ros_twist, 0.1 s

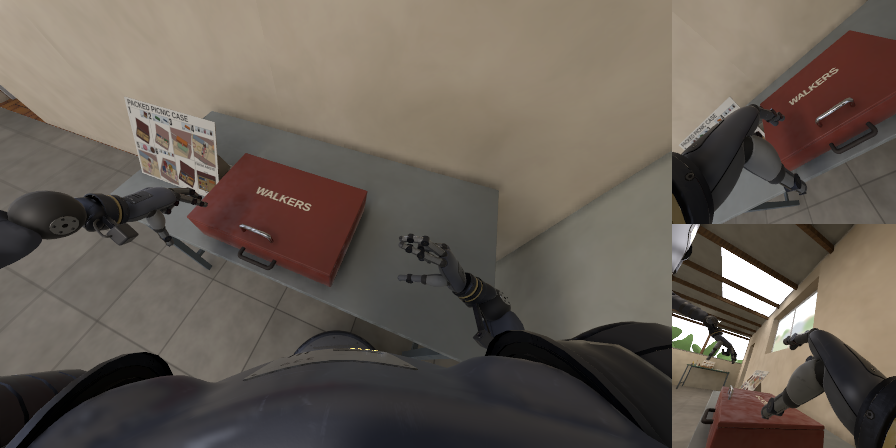R 307 -168 251, 35 90 -24, 35 12 93, 96, tips 15 -12 123, 24 106 124, 6 106 125, -10 40 66, -21 39 60. L 435 350 263, 8 -4 -100, -89 44 -9, 96, tips 15 12 123, 24 -106 124, 7 -106 125, -10 -41 66, -22 -39 60. Base. Head -3 58. Camera 119 -4 727, 53 -3 -85, -5 -100 0

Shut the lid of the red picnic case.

right_twist: {linear: {x: 0.000, y: 0.000, z: 0.000}, angular: {x: 0.00, y: 0.00, z: 0.00}}
right_gripper: {position: 0.096}
right_thumb: {thumb_x: 0.000, thumb_y: 0.000, thumb_z: 0.000}
right_index: {index_x: 0.000, index_y: 0.000, index_z: 0.000}
right_middle: {middle_x: 0.000, middle_y: 0.000, middle_z: 0.000}
right_ring: {ring_x: 0.000, ring_y: 0.000, ring_z: 0.000}
right_little: {little_x: 0.000, little_y: 0.000, little_z: 0.000}
left_twist: {linear: {x: 0.003, y: 0.000, z: -0.012}, angular: {x: 0.00, y: 0.00, z: 0.00}}
left_gripper: {position: 0.096}
left_thumb: {thumb_x: 0.000, thumb_y: 0.000, thumb_z: 0.000}
left_index: {index_x: 0.000, index_y: 0.000, index_z: 0.000}
left_middle: {middle_x: 0.000, middle_y: 0.000, middle_z: 0.000}
left_ring: {ring_x: 0.000, ring_y: 0.000, ring_z: 0.000}
left_little: {little_x: 0.000, little_y: 0.000, little_z: 0.000}
cmd_vel: {linear: {x: 0.000, y: 0.000}, angular: {z: 0.00}}
head: {pan: 0.00, tilt: 0.00}
